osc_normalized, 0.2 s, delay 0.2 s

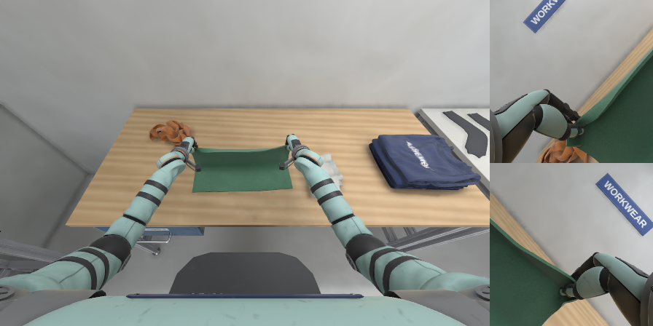R 597 -182 950, 51 4 -86, 86 8 51, 0, tips 14 31 106, 14 43 105, 2 39 106. L 596 220 940, 51 -4 -86, -86 7 -51, 1, tips 14 -28 106, 20 -42 105, 2 -41 106. Base. Head 0 53. Camera 73 0 1529, 60 0 -80, 0 -100 0

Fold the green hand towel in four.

[-0.078, -0.009, -0.104, 0.008, -0.061, -0.007, 1.00, 0.000, 0.000, 0.000, 0.000, 0.000, 0.000, 0.000, 0.000, 0.000, -0.098, -0.003, -0.092, 0.006, -0.063, 0.034, 1.00, 0.000, 0.000, 0.000, 0.000, 0.000, 0.000, 0.000, 0.000, 0.000, 0.000, 0.000, 0.000, 0.000, 0.000]
